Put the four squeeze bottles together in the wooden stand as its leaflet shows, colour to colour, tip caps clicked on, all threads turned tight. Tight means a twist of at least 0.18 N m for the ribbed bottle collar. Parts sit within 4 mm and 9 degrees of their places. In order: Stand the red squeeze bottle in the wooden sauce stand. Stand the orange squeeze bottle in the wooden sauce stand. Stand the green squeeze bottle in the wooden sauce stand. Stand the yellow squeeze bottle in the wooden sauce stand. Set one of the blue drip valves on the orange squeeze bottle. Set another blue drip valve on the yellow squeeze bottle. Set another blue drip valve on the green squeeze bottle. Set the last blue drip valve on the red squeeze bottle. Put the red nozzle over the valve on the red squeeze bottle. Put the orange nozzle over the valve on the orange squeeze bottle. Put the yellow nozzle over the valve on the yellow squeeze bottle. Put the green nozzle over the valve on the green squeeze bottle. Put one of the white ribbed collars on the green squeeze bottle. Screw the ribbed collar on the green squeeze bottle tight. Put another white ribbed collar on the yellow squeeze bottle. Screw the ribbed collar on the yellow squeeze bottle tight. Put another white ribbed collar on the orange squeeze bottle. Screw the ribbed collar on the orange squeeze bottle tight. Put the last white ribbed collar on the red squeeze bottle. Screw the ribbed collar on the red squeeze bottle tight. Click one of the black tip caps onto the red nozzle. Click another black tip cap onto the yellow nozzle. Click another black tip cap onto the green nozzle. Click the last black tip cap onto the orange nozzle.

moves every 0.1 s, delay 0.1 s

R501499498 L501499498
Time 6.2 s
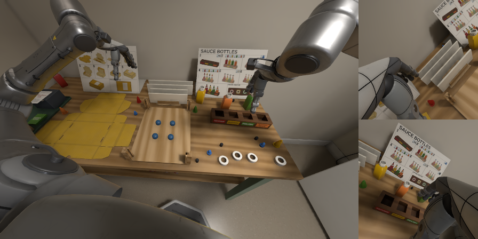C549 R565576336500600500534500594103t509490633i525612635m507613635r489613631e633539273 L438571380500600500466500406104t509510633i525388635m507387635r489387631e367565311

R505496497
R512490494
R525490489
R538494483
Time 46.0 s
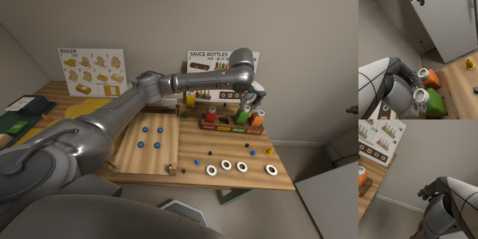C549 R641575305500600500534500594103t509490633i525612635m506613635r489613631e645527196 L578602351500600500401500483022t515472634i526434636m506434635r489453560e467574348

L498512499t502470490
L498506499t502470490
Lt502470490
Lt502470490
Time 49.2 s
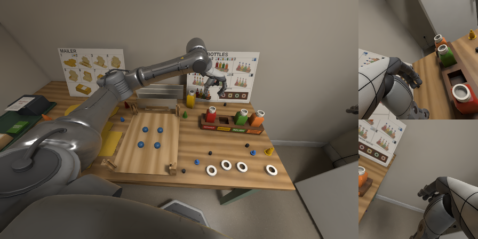C549 R641575305500600500534500594103t509490633i525612635m506613635r489613631e645527195 L538599379501600500402501482054t513484634i525415636m506414635r489457571e430571350

L457500528
L462501525e480493497
L468503521500499501500
L477505514
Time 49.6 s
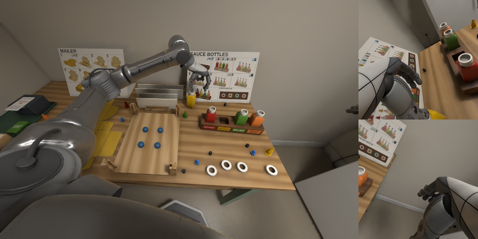C549 R641575305500600500534500594103t509490633i525612635m506613635r489613631e646527195 L522600390501600500402501481054t513484634i525415636m506414635r489457571e420569348

L485506509
L493504503
L497501501
hold
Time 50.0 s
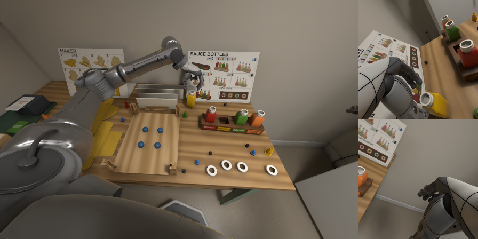C549 R641575305500600500534500594103t509490633i525612635m506613635r489613631e646527195 L517602394500600500402500481054t513484634i525415636m506414635r489457571e418570347

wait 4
L499499498
hold
L499500499
hold
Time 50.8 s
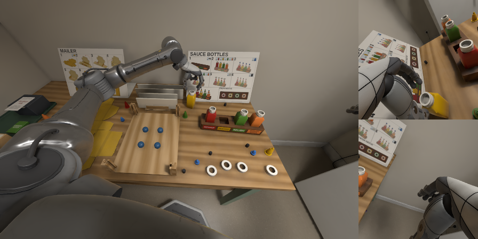C549 R641575305500600500534500594103t509490633i525612635m506613635r489613631e646527195 L517602394500600501402500481054t513484634i525415636m506414635r489457571e418570347

Li500501500
L499504500t501496500i500504500m500504500
L499512500t501495500i500505500m500505500
L499517500i500505500m500505500
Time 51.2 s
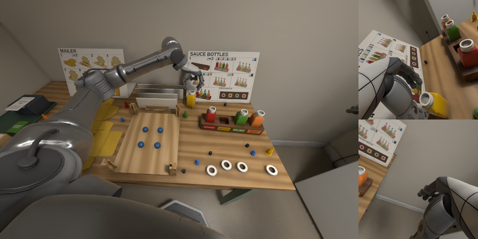C549 R641575305500600500534500594103t509490633i525612635m506613635r489613631e646527195 L517604394500600500402500481048t513482634i525418636m506417635r489457571e418571347

L499515500t501496500i500506500m500505500
L499509500t501496500i500506500m500505500
Li500506500m501505500
Lt501496500i500506500m501505500
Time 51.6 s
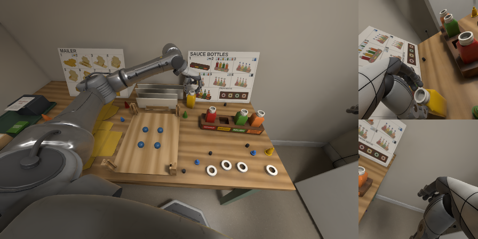C549 R641575305500600500534500594103t509490633i525612635m506613635r489613631e646527195 L517609394500600500402500481036t514477634i525425636m507424635r489457571e418574346

Lt501496500i500506500m500505500
L499499499i500506500m500505500
Lt501496500i500506499m500505500
Lt500499500i500501499m500505500
